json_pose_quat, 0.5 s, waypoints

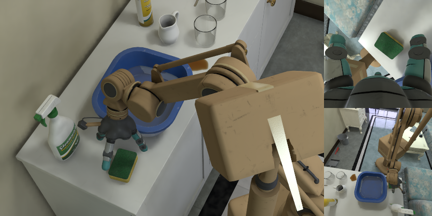R 422 426 128, -35 24 -91, 74 -52 -42, 133, tips 0 -80 120, 70 40 120, -70 40 120. Camera -374 420 1509, 54 -10 -84, -29 -95 -8
{"arm": {"position": [0.422, 0.426, 0.128], "rotation": [0.193, -0.866, -0.450, 0.100], "gripper": 0.133, "thumb": [0.000, -0.080, 0.120], "index": [0.070, 0.040, 0.120], "middle": [-0.070, 0.040, 0.120]}}

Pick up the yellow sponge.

{"arm": {"position": [0.414, 0.430, 0.075], "rotation": [0.194, -0.868, -0.446, 0.098], "gripper": 0.113, "thumb": [0.000, -0.066, 0.119], "index": [0.057, 0.033, 0.119], "middle": [-0.057, 0.033, 0.119]}}
